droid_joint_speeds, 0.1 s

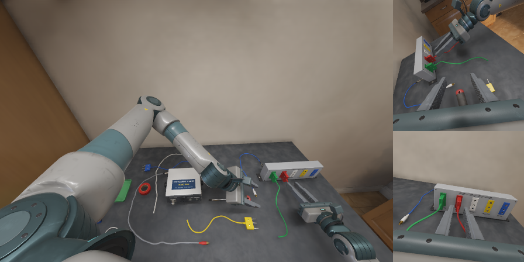R joints 11 36 -26 107 -141 26 -2, 676 -190 78, 81 51 -29, 54 -84 1, 28. L joints 86 31 -119 131 16 -47 -123, 506 -33 124, 41 -61 -68, -91 -32 -26, 68. Torso joints 806. Base. Head 29 38. Camera 131 41 695, 69 38 -61, 48 -87 0

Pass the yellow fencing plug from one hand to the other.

[0.00, 0.00, 0.00, 0.00, 0.00, 0.00, 0.00, 0.78, -0.13, -0.11, -0.02, 0.07, 0.37, -0.19, 0.30, 0.47, -0.001, 0.000, 0.000, 0.00, 0.00, 0.00]
